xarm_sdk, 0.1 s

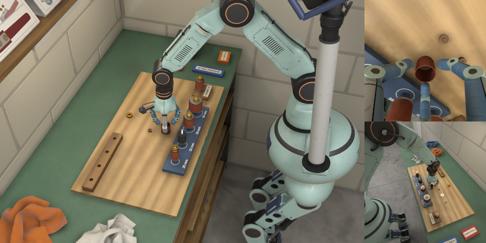R 462 100 50, -1 0 -100, 29 -96 0, 48, tips 0 -32 147, 27 16 146, -28 16 146. Base. Camera 49 1290 1268, 20 -69 -69, -96 -28 0
arm.set_servo_cartesian([462.2, 99.7, 49.9, 180.0, 0.4, 16.7])
arm.set_gripper_position(289)
arm.move_thumb(0.0, -32.1, 146.5)
arm.move_index(27.5, 16.3, 146.5)
arm.move_middle(-28.1, 16.4, 146.0)
base.move(0.0, 0.0, 0.0)

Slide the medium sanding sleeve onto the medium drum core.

arm.set_servo_cartesian([462.2, 99.7, 44.9, 179.9, 0.3, 16.7])
arm.move_thumb(0.0, -32.2, 146.5)
arm.move_index(27.4, 16.4, 146.5)
arm.move_middle(-27.9, 16.2, 146.0)
base.move(0.1, 0.2, 0.0)
